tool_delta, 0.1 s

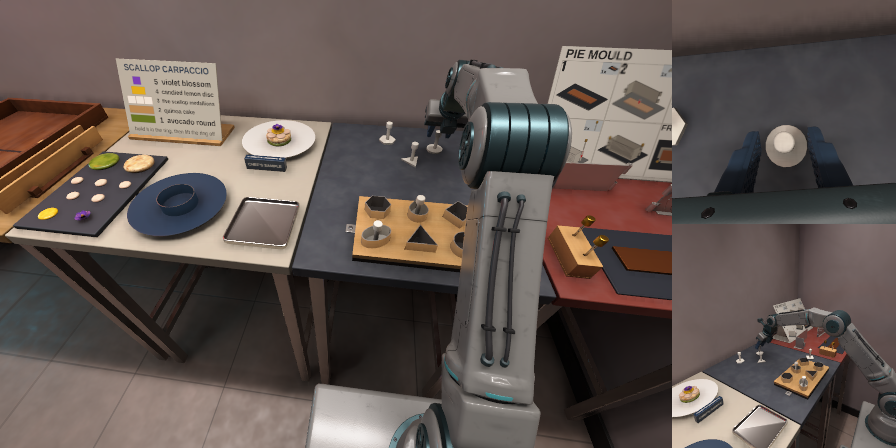R 292 427 765, 8 84 54, 99 0 -14, 40. Base. Camera 486, 0 72 69, 100 0 0

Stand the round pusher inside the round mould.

R500500506 B500500500
